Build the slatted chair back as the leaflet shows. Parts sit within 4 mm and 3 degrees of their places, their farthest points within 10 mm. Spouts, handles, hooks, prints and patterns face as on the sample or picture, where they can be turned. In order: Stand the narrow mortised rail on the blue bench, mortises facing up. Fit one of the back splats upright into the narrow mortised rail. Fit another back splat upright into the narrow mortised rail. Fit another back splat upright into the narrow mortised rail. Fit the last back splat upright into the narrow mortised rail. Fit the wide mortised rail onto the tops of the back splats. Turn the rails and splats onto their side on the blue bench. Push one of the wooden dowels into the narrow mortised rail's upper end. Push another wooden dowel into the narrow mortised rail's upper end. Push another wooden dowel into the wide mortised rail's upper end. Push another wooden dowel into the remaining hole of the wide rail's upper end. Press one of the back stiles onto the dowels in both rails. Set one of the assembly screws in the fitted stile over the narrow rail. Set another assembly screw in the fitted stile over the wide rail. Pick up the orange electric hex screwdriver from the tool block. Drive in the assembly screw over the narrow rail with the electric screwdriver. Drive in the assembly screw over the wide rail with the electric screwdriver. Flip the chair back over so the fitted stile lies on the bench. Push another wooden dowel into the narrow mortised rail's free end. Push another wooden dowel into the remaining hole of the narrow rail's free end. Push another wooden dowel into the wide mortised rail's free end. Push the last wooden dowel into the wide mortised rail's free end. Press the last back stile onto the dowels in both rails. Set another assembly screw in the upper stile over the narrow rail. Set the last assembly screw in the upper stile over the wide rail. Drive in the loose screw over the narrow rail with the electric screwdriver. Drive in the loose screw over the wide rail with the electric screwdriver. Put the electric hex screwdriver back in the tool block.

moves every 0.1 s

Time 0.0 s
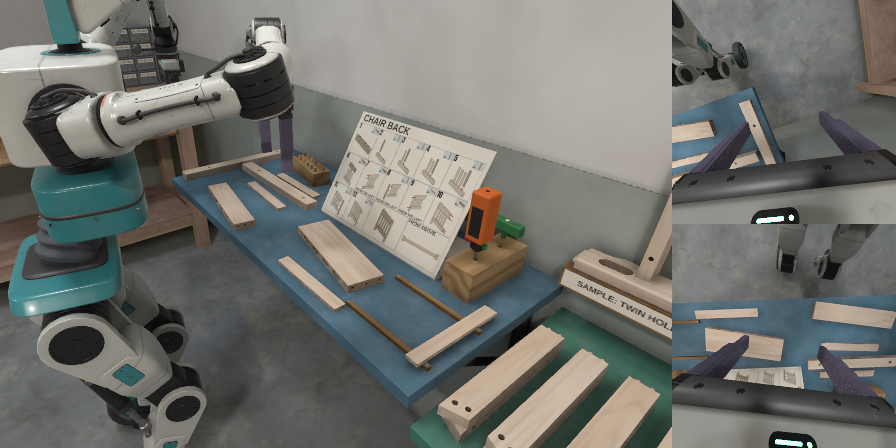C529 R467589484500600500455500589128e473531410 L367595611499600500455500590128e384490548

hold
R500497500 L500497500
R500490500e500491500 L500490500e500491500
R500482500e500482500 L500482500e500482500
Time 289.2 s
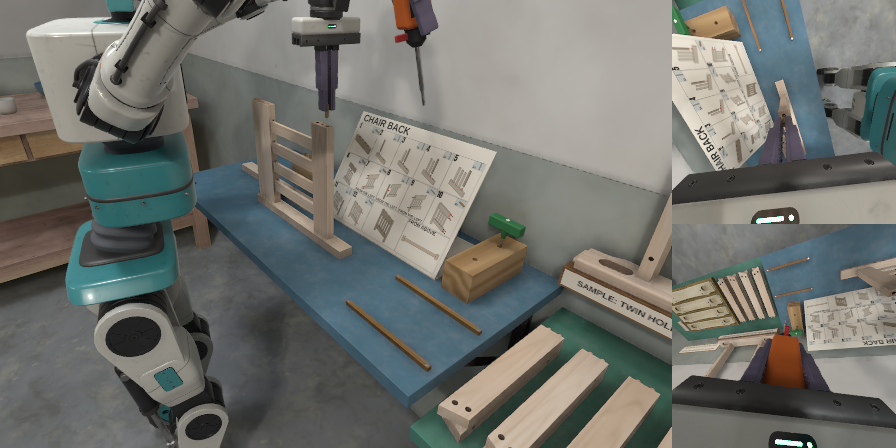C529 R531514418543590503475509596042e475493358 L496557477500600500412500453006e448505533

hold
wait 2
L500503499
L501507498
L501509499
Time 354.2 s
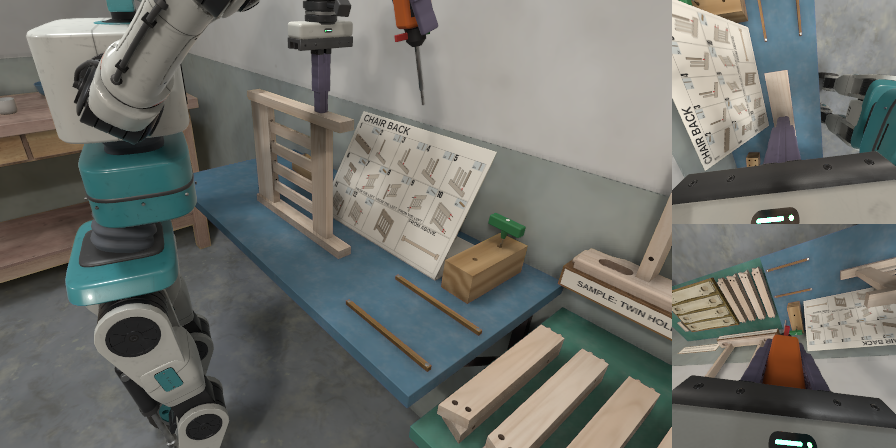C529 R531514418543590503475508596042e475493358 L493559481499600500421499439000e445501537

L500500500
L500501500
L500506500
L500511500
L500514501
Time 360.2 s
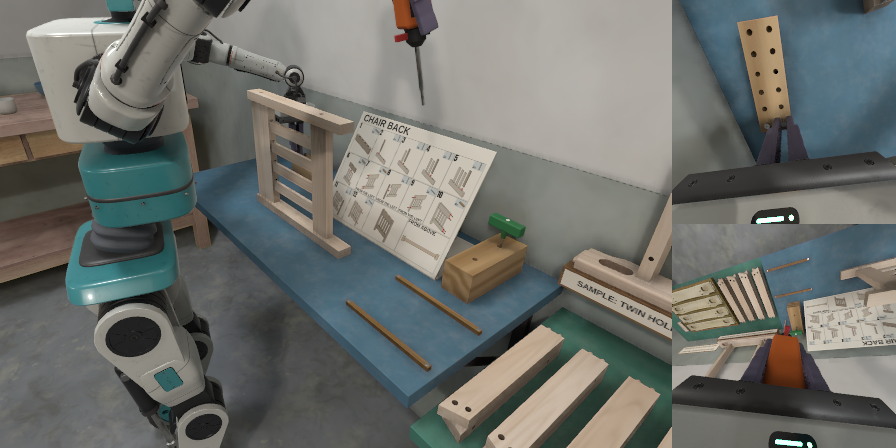C529 R531514417543590503475508596042e475493358 L468629602500600500412500453009e398539588

hold
hold
hold
L500485500
L500471500
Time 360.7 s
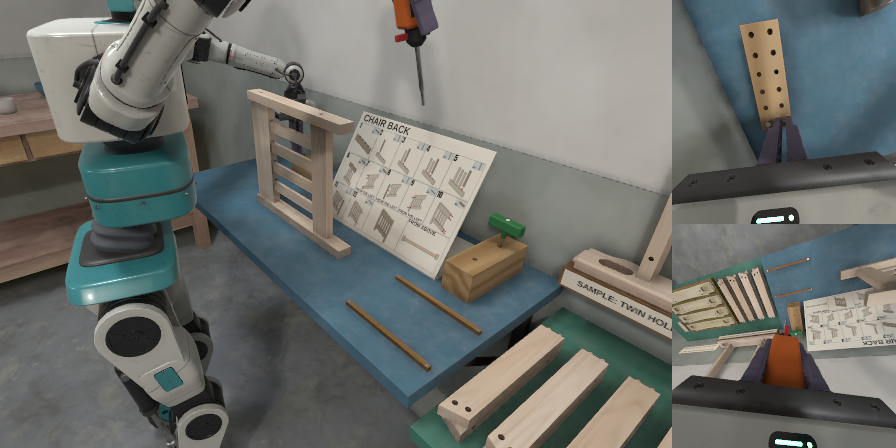C529 R532514418543590503475508596042e475493358 L468625602500600500412500453009e397538588

L500465500
L501465497
L502467487
L504471476
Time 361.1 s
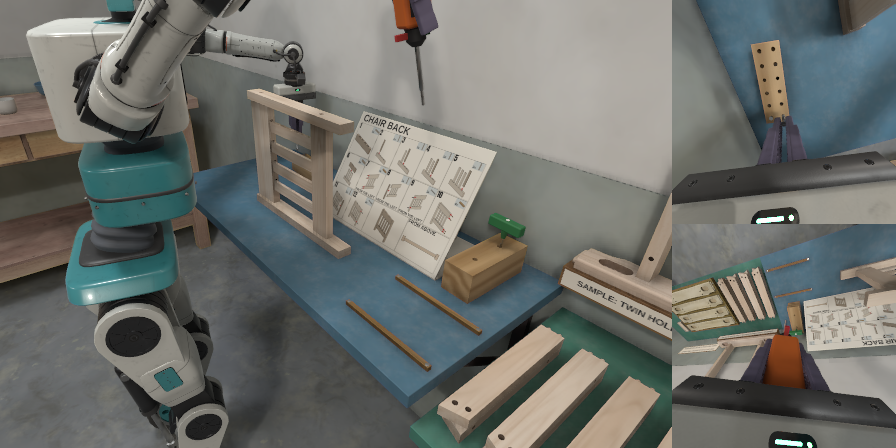C529 R531514418543590503475508596042e475493358 L468612600500600500412500453009e394533589

L506473466e503488499
L508474458e506487498
L509474456e509488497
L509473456e511488496
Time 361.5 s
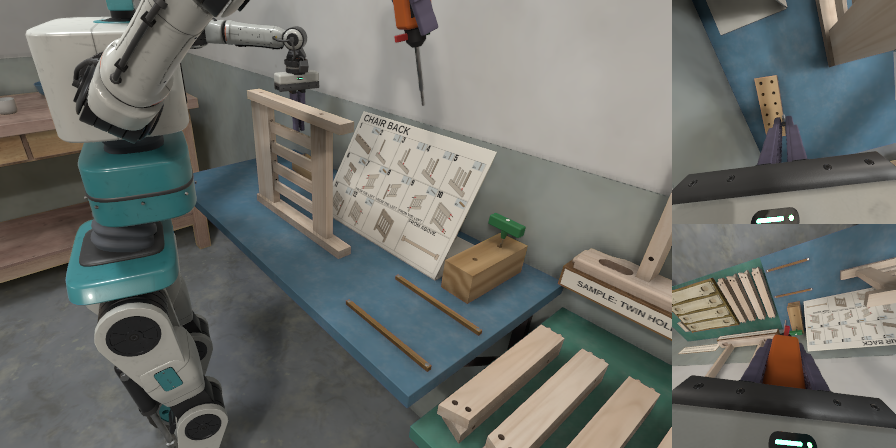C529 R531514417543590503475508596042e475493358 L472598580500600501412501453009e397528588

L508472457
L508471458
L508470458
L509469459
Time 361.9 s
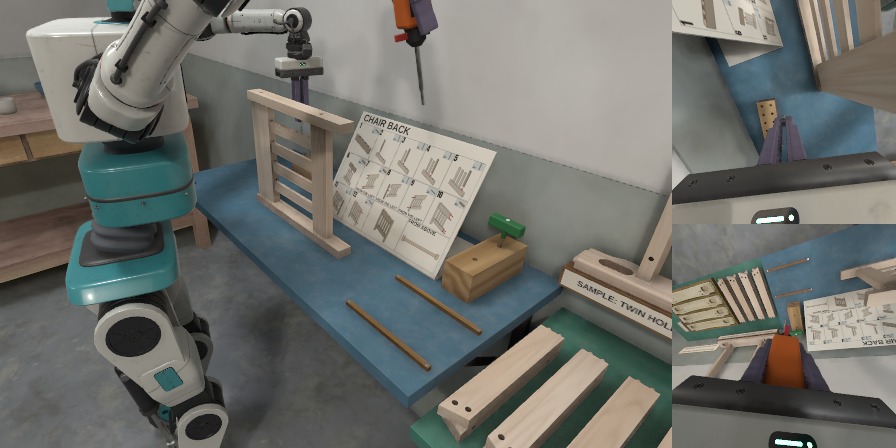C529 R531514418543590503475508596042e475493358 L476585562500600500412500453009e403523585

L509468459
L508468459
L508468460e522479484
L508468461
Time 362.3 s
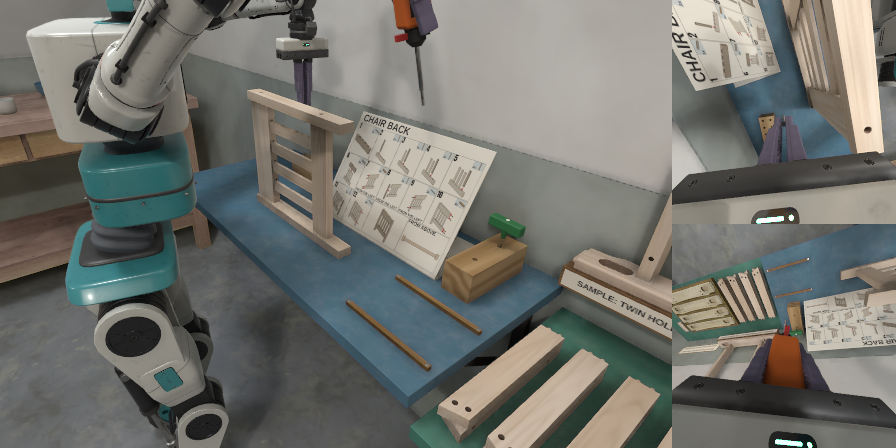C529 R531514418543590503475508596042e475493358 L480571544500600500412500453009e413515579

L509467461500500500500
L508468460
L508469459
L509469459
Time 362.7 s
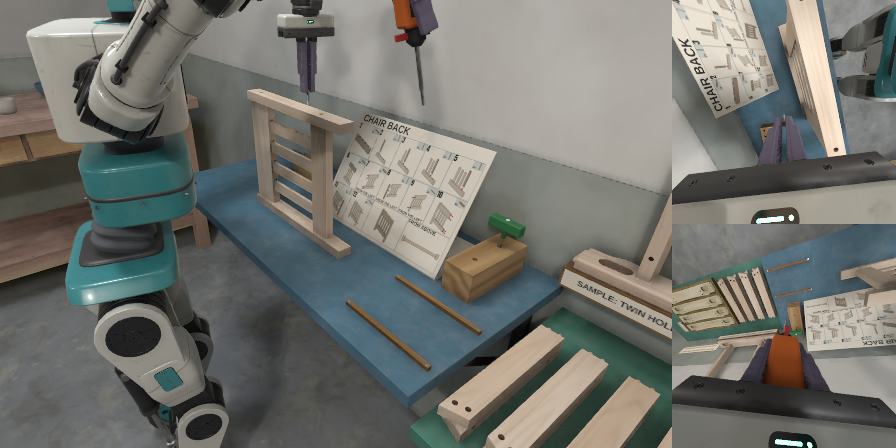C529 R531514418543590503475508596042e475493358 L484557526500600500412500453009e423506570

L509470459
L509472458
L509475456e519480465
L510477454
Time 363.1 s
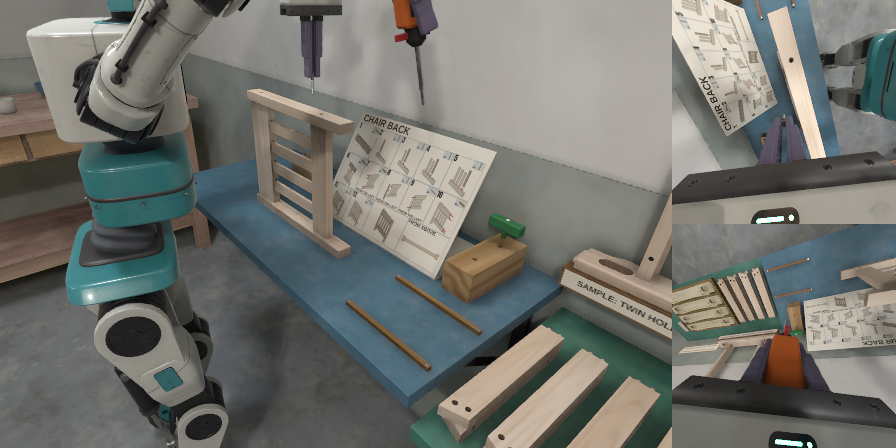C529 R531514418543590503475509596042e475493358 L488545506499600500412500453009e432498556

L510483452
L510490452
L510498455
L509505461
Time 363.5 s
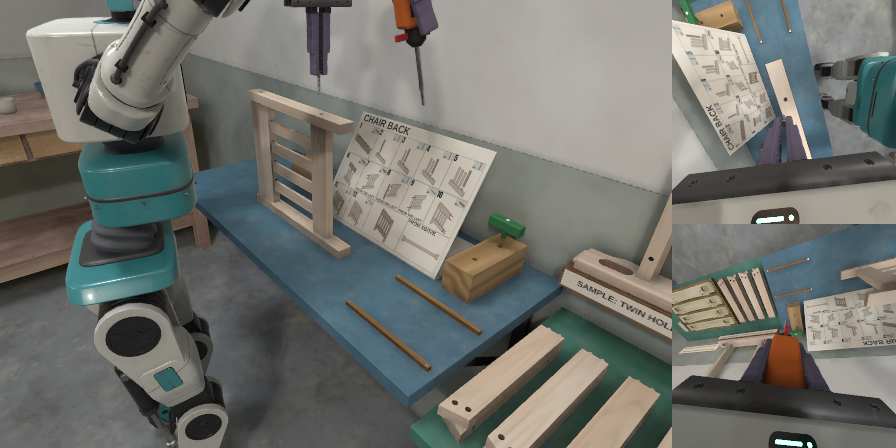C529 R531514417543590503475508596042e475493358 L492541486499600500412500453009e440494538

L505512475
L502514489
L501509497
L500503500
